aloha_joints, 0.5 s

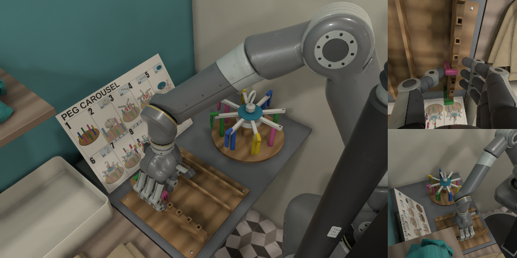R joints -59 27 25 107 -17 53 -86, 116 530 85, -15 7 -99, -89 42 17, 38, tips 0 -32 176, 30 30 178, 0 29 178, -30 30 178. Torso joints 678. Base. Camera -338 292 847, 68 20 -71, 24 -97 -4
[-1.022, 0.471, 0.441, 1.863, -0.292, 0.932, -1.507, 0.25, 0.000, -0.032, 0.176, 0.030, 0.030, 0.178, 0.000, 0.029, 0.178, -0.030, 0.030, 0.178, 0.678, 0.000, 0.000, 0.000]

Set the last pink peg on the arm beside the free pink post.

[-1.022, 0.468, 0.441, 1.865, -0.291, 0.930, -1.507, 0.18, 0.000, -0.025, 0.176, 0.030, 0.030, 0.178, 0.000, 0.025, 0.179, -0.030, 0.030, 0.179, 0.678, 0.000, 0.000, 0.000]
